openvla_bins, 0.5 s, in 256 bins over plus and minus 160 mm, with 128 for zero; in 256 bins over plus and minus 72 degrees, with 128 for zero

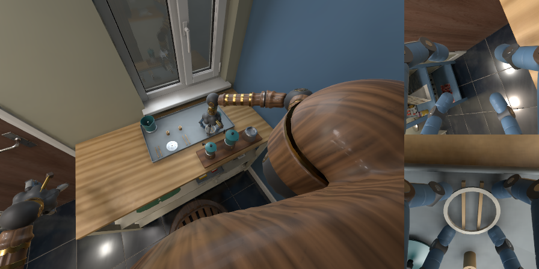R 65 -48 1031, 0 55 84, -96 -23 15, 79, tips 0 -49 179, 49 0 179, 0 50 179, -49 0 179. L -760 292 650, -63 12 77, 67 -41 62, 90, tips 0 55 179, 54 0 179, 0 -55 179, -54 0 179. Base. Head -29 57. Camera 859, 0 -55 -84

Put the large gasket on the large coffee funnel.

132 90 68 128 128 128 101 128 128 128 128 128 128 128 128 128 128 128 128 128 128 128 128 128 128 117 128 128 128 128 128 128 128 128 128 128 128 128 128 128 128 128 128
